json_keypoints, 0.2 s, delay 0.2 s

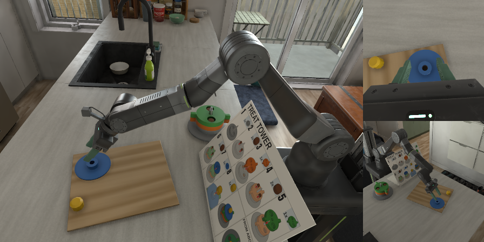R 847 4 90, 62 12 -78, 18 -98 0, 56. Base. Camera 559 536 697, -3 -76 -65, -100 0 5
{"arm": {"points": [772.5, -10.2, 182.8, 840.2, 41.1, 89.9, 853.8, -33.6, 89.7]}, "base": [0.0, 0.0, 0.000]}

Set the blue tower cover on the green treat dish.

{"arm": {"points": [772.7, -10.8, 143.2, 840.4, 40.4, 50.3, 854.0, -34.3, 50.1]}}
